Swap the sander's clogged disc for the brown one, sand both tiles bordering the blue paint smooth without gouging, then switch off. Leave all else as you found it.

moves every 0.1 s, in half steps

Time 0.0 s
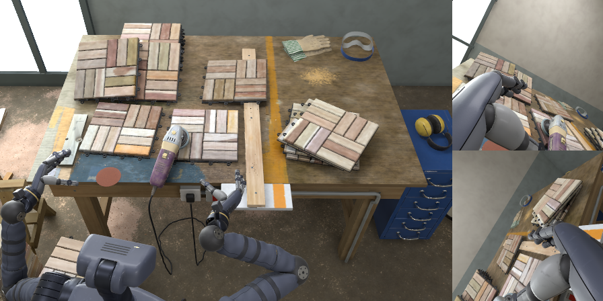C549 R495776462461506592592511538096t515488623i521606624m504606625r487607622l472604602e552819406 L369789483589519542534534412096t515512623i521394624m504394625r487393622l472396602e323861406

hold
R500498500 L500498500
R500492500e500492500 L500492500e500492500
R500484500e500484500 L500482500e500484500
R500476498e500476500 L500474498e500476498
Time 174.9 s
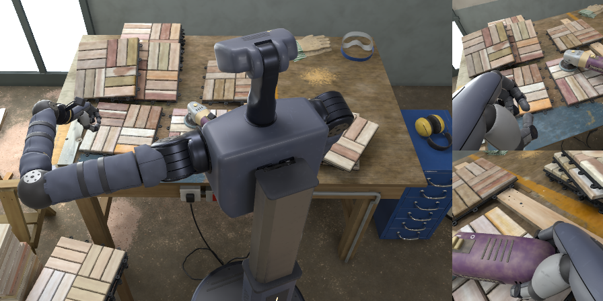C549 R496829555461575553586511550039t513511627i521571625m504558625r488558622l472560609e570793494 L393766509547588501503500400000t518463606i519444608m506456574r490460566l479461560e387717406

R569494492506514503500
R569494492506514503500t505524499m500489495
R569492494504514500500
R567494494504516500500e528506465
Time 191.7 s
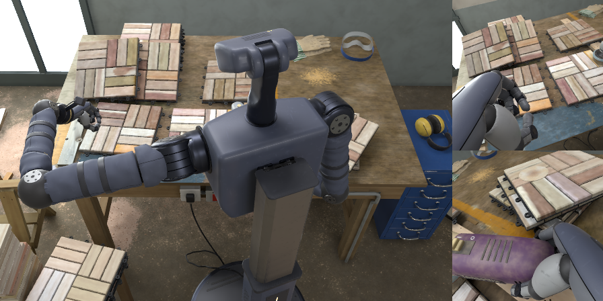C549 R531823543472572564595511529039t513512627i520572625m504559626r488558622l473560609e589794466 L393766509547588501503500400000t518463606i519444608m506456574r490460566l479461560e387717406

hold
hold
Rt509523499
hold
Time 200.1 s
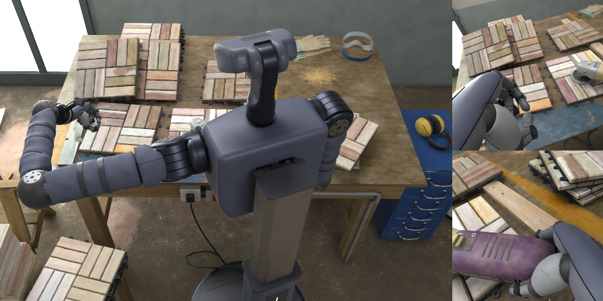C549 R502828530458576550584511554039t515512627i519572625m503558626r488558622l472560609e578796479 L393766508547588501503500400000t518463606i519444608m506456574r490460566l479461560e387717406

R573494478506514503500e547496463
R571494478504514502500e541494442
R569494478504512502500e537490426
R569494480506512501500e535486422
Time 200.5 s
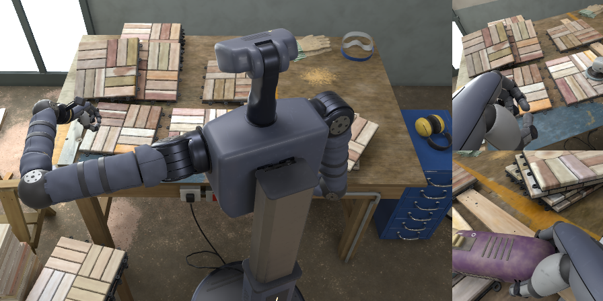C549 R517828526463576554588511546039t515512627i519572625m503558626r488558622l472560609e589794467 L393766509547588501503500400000t518463606i519444608m506456574r490460566l479461560e387717406

R571494480506514501500e531484425
R573494480506514503500e537480444
R565492481506512503500e538480464
R540474487511508505500e522482468
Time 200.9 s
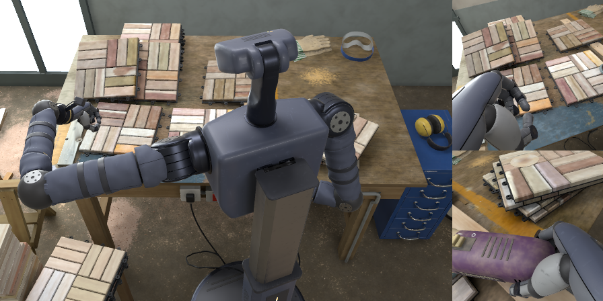C549 R532828522467575557592511538039t515512627i519573625m503558626r488558622l472560609e598790455 L393766508547588501503500400000t518463606i519444608m506456574r490460566l479461560e387717406

R513456493515504508500e504488464
R498462498515502508500e495492475
R498478498511500505500
hold
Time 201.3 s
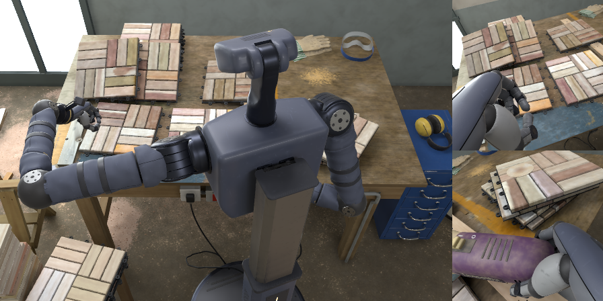C549 R534823522467572560592511537039t514512627i519573625m503559626r488558622l472560609e599789450 L393766508547588501503500400000t518463606i519444608m506456574r490460566l479461560e387717406

hold
hold
R500492498
hold
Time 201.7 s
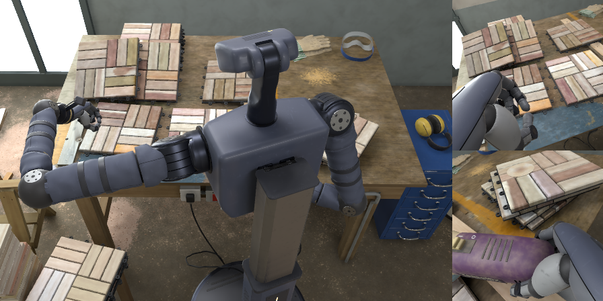C549 R534823522467573560592511537039t514512627i519573625m503559626r488558622l472560609e599789450 L393766509547588501503500400000t518463606i519444608m506456574r490460566l479461560e387717406

hold
hold
hold
hold
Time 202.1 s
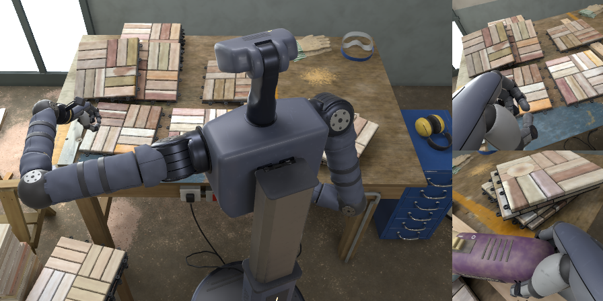C549 R534823522467573560592511537039t514512627i519573625m503559626r488558622l472560609e599789450 L393766509547588501503500400000t518463606i519444608m506456574r490460566l479461560e387717406

hold
hold
hold
Rt507523499
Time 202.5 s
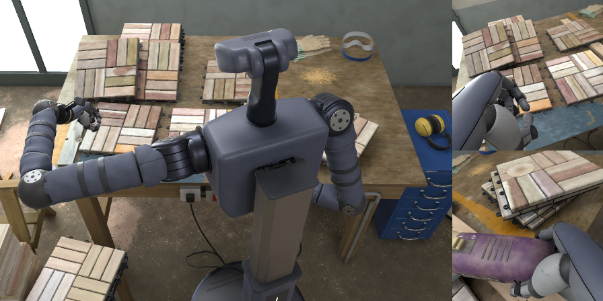C549 R534823522467573560592511537039t514512627i519573625m503559626r488558622l472560609e599789450 L393766509547588501503500400000t518463606i519444608m506456574r490460566l479461560e387717406

hold
hold
hold
hold
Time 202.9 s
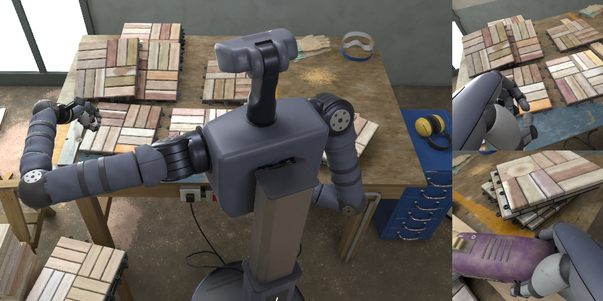C549 R534823522467573560592511537039t514512627i519573625m503559626r488558622l472560609e599789450 L393766509547588501503500400000t518463606i519444608m506456574r490460566l479461560e387717406

hold
hold
hold
hold
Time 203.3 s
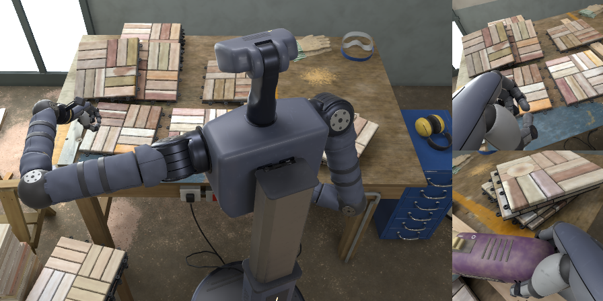C549 R534823522467573560592511537039t514512627i519573625m503559626r488558622l472560609e599789450 L393766509547588501503500400000t518463606i519444608m506456574r490460566l479461560e387717406

hold
hold
hold
hold
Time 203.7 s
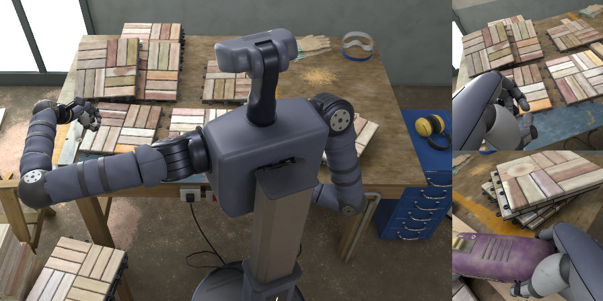C549 R534823522467573560592511537039t514512627i519573625m503559626r488558622l472560609e599789450 L393766509547588501503500400000t518463606i519444608m506456574r490460566l479461560e387717406

hold
hold
Rt508523499m502489496
hold
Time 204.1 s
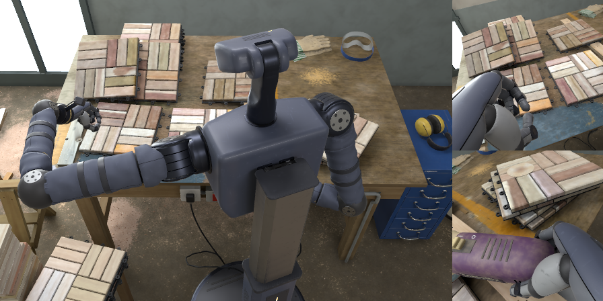C549 R534823522467573560592511537039t514512627i519573625m503559626r488558622l472560609e599789450 L393766509547588501503500400000t518463606i519444608m506456574r490460566l479461560e387717406

hold
hold
hold
hold
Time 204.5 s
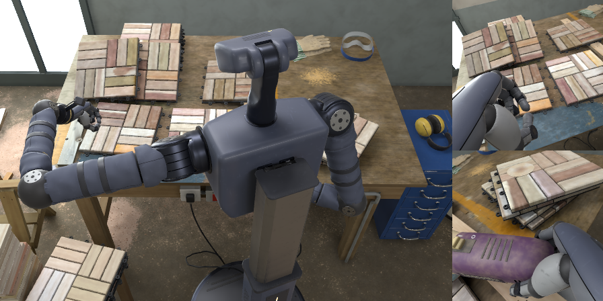C549 R534823522467573560592511537040t514512627i519573625m503559627r488558622l473561609e599789450 L393766509547588501503500400000t518463606i519444608m506456574r490460566l479461560e387717406

hold
hold
hold
hold
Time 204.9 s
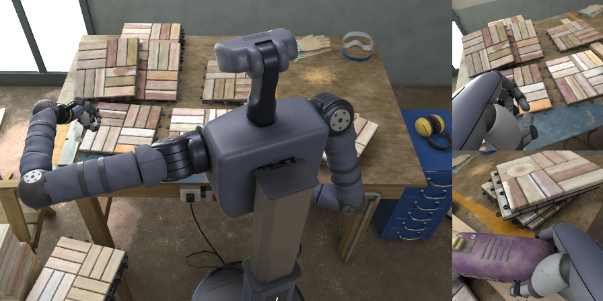C549 R534823522467573560592511537040t514512627i519573625m503559627r488558622l473561609e599789450 L393766509547588501503500400000t518463606i519444608m506456574r490460566l479461560e387717406

hold
hold
hold
hold
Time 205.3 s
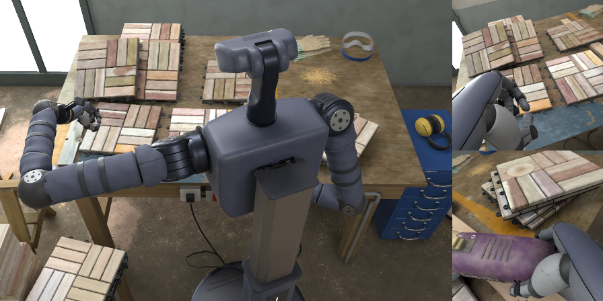C549 R534823522467573560592511537040t514512627i519573625m503559627r488558622l473561609e599789450 L393766509547588501503500400000t518463606i519444608m506456574r490460566l479461560e387717406

hold
hold
hold
hold
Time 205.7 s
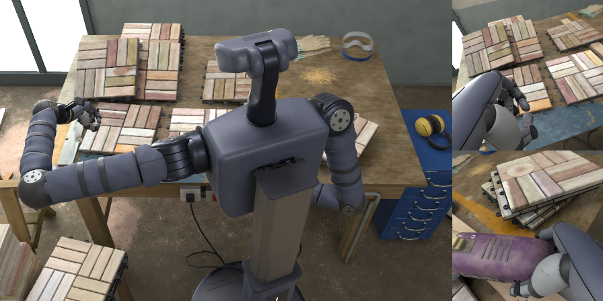C549 R534823522467573560592511537040t514512627i519573625m503559627r488558622l473561609e599789450 L393766509547588501503500400000t518463606i519444608m506456574r490460566l479461560e387717406

hold
hold
R500512498506500501500
R494530499504498498500
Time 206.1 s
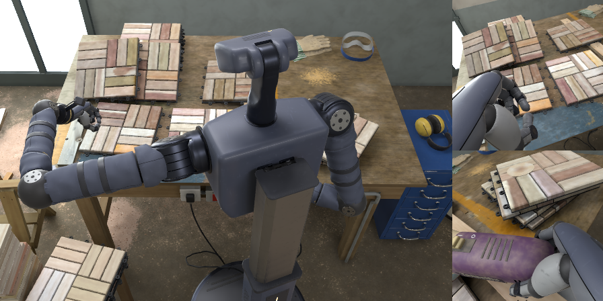C549 R534824522467573560592510537040t515512627i519573625m504559627r488558622l473561609e598789450 L393766509547588501503500400000t518463606i519444608m506456574r490460566l479461560e387717406

R470522502502492498500
R447500508504488500500t501523498m501487494
R437496507504486500500
R437496507504486500500e461514526
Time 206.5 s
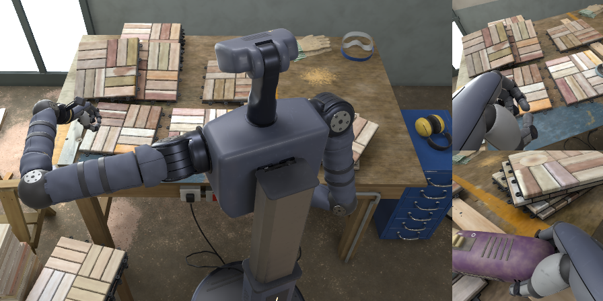C549 R524828524465575556589509544039t515512627i520573625m503559626r488558622l473560609e591792453 L393766508547588501503500400000t518463606i519444608m506456574r490460566l479461560e387717406

R435496506504484500500
R437496509504484500500
R439496509504486500500
R436496511504486500500
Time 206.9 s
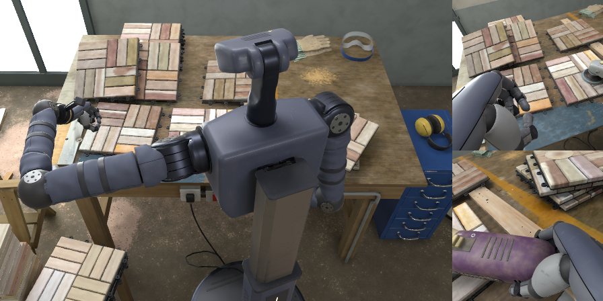C549 R509828526459575552584509554038t515512627i520572625m503558626r488558622l472560609e582795458 L393766508547588501503500400000t518463606i519444608m506456574r490460566l479461560e387717406

R434494510504486502500e457508527
R434494510504486502500e456506531
R436494513504486500500
R434494512502484500500
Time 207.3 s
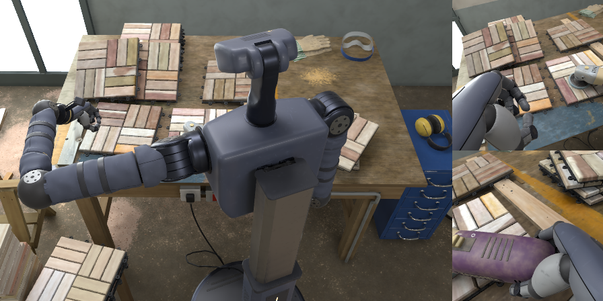C549 R494829529453575548578508563038t515512627i520572625m503558626r488558622l472560609e572796464 L393766508547588501503500400000t518463606i519444608m506456574r490460566l479461560e387717406

R434494514502484500500
R434494514504486502500e457500543
R432494514504486502500e460498566
R442494511504488500500e468494569
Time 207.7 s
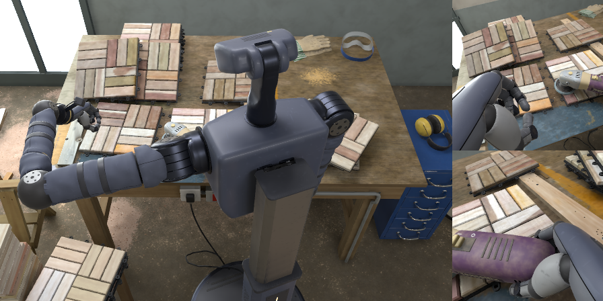C549 R479829532449575542570508571038t515512627i520572625m503558626r488558622l472560609e563796473 L393766508547588501503500400000t518463606i519444608m506456574r490460566l479461560e387717406

R494494497502496502500e502498532
R550494482502506502500e539504493
R580496473504512502500m501490496e557506476
R580494471504512502500
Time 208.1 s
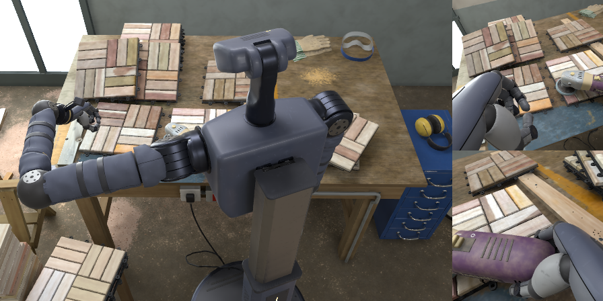C549 R484828529450575543571508569038t515512627i520572625m503558626r488558622l472560609e569796475 L393766508547588501503500400000t518463606i519444608m506456574r490460566l479461560e387717406

R575494475502510502500
R571496476504512502500
R571496476504512502500
R571496474504512502500
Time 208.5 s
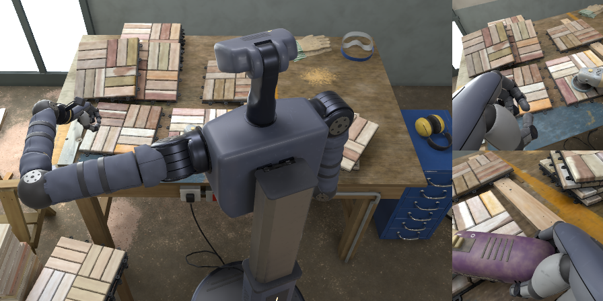C549 R501828524453575546577509564038t514512627i520572625m503558626r488558622l472560609e582796469 L393766509547588501503500400000t518463606i519444608m506456574r490460566l479461560e387717406

R573494474504512500500
R573494476504512500500
R571496478504512502500t503523498
R569496478504512502500
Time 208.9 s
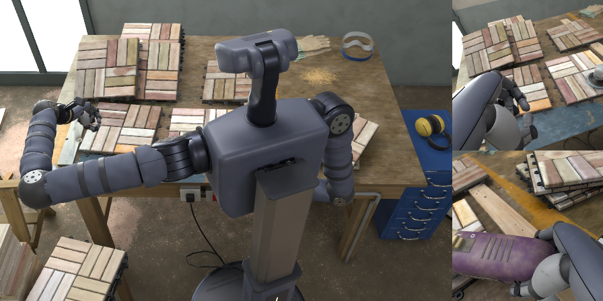C549 R517828519457575550582509557038t514512627i520572625m503558626r488558622l472560609e594793463 L393765508547588501503500400000t518463606i519444608m506456574r490460566l479461560e387717406

R569494476504512500500
R571494476504512500500
R571494478504512500500
R559494481504508500500e540474470
